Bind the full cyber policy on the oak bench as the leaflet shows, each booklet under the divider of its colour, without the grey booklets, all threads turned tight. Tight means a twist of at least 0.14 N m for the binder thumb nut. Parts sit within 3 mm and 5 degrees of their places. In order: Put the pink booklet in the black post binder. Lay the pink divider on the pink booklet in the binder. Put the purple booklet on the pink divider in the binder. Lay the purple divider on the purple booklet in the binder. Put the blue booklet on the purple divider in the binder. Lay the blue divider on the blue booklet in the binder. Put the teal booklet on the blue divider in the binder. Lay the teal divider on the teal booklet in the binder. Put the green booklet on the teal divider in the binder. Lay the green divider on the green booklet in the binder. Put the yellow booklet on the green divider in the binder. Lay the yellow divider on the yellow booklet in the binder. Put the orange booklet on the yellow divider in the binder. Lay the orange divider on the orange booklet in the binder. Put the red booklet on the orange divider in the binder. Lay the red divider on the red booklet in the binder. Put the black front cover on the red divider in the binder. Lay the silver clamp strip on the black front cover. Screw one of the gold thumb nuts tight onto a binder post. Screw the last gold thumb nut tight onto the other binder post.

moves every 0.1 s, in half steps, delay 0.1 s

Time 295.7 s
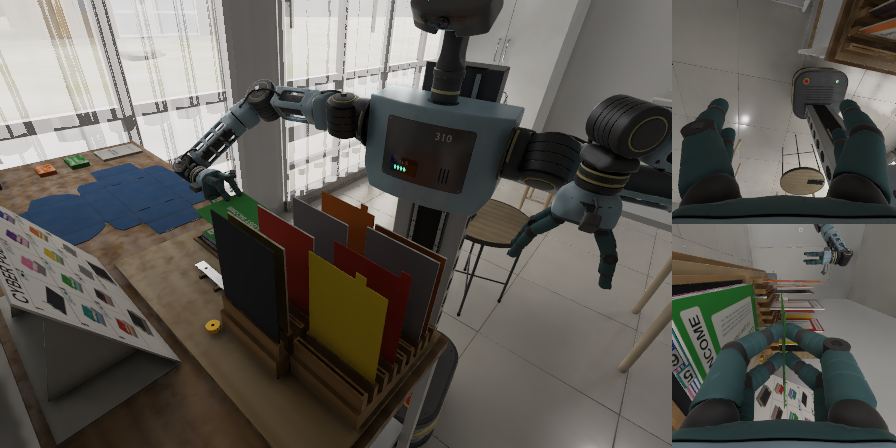C533 R438614450574503433503400498000t519495630i519506630m481506630r481495630e453566513 L596585361500600500415500553112t519566631i519434631m481434631r481566631e665561372

hold
R502498500500500500500
hold
R502500504
R499504510
R499508518502500502500
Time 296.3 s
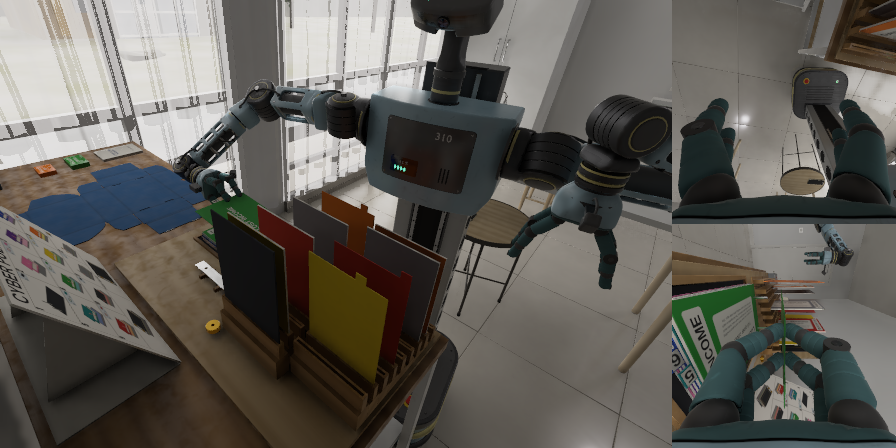C533 R438614450574504433503400498000t519495630i519506630m481506630r481495630e453566513 L596585361500600500415500553112t519566631i519434631m481434631r481566631e665560372

R497512526504500504500
R498512528506502504500
R499510526504500504500
R499506518
